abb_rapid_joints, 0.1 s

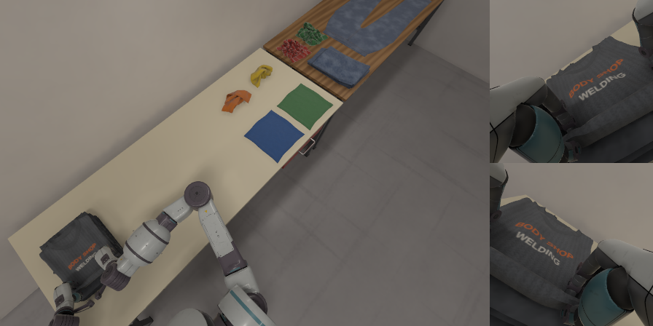R joints 128 24 -94 118 45 -91 95, 700 90 890, 15 0 -99, 99 0 15, 5, tips 23 47 152, 30 72 154, 6 73 154. L joints 130 71 -96 129 48 -66 68, 697 278 891, 15 0 -99, -99 0 -15, 4, tips 22 -48 151, 30 -72 154, 6 -74 154. Torso joints 294. Base. Camera 190 -249 2178, 28 -33 -90, -73 -68 2
T_ROB_R: MoveAbsJ [127.9,24.0,-93.6,118.3,45.0,-90.8,95.4], vmax, fine, tool0;
T_ROB_R: g_MoveTo 5.2;
T_ROB_R: Set_thumb [22.9,47.2,151.9];
T_ROB_R: Set_index [29.8,72.3,153.6];
T_ROB_R: Set_middle [6.2,73.3,154.0];
T_ROB_L: MoveAbsJ [129.9,71.2,-95.9,129.2,48.4,-66.1,67.9], vmax, fine, tool0;
T_ROB_L: g_MoveTo 4.2;
T_ROB_L: Set_thumb [22.0,-48.4,151.2];
T_ROB_L: Set_index [30.1,-71.6,153.8];
T_ROB_L: Set_middle [5.9,-74.3,153.6];
Set_torso [293.8];
Set_base [0.0,0.0,0.0];

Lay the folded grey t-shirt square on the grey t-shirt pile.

T_ROB_R: MoveAbsJ [127.7,23.9,-93.8,119.2,44.0,-91.5,96.2], vmax, fine, tool0;
T_ROB_R: g_MoveTo 0.0;
T_ROB_R: Set_thumb [21.9,49.2,151.3];
T_ROB_R: Set_index [29.8,69.8,153.1];
T_ROB_R: Set_middle [6.0,71.2,153.3];
T_ROB_L: MoveAbsJ [129.6,71.8,-95.9,130.1,47.4,-66.1,68.4], vmax, fine, tool0;
T_ROB_L: g_MoveTo 0.0;
T_ROB_L: Set_thumb [22.0,-48.9,151.7];
T_ROB_L: Set_index [29.7,-69.1,153.3];
T_ROB_L: Set_middle [6.0,-72.4,152.9];
Set_base [0.1,-0.1,0.0];
